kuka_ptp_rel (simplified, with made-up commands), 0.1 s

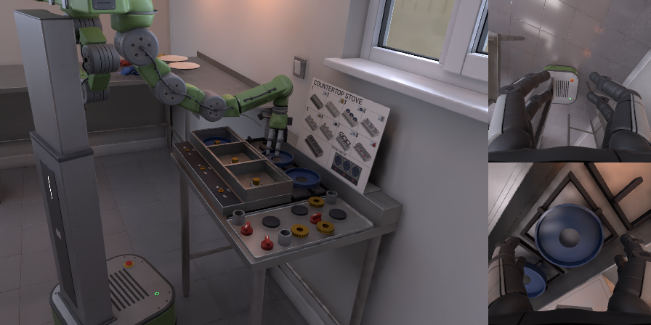R joints 14 34 17 54 131 132 87, 619 -332 90, 0 -1 -100, 86 51 0, 126, tips 18 -83 142, 18 83 141, -18 83 141, -18 -83 142. L joints 88 -59 84 86 122 145 -143, 92 455 120, 0 0 -100, 100 6 0, 60, tips 18 38 147, 18 -38 146, -18 -38 146, -18 38 146. Torso joints 752. Base. Camera -522 -1319 728, 63 65 -43, 73 -68 5

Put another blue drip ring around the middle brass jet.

R: PTP_REL {A1 -0.06, A2 0.28, A3 -0.24, A4 -0.23, A5 0.13, A6 -0.24, A7 0.21}
L: PTP_REL {A1 -0.24, A2 0.12, A3 -0.04, A4 -0.09, A5 -0.08, A6 0.02, A7 0.20}
L: GRIP(60.0)
